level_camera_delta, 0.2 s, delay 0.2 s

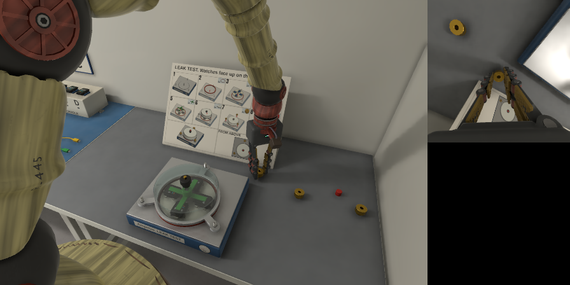R 131 580 603, 0 100 0, -97 0 -25, 25. Base. Camera 1393, -2 61 79, 100 3 0

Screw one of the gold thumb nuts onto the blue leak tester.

R499467499500500500475
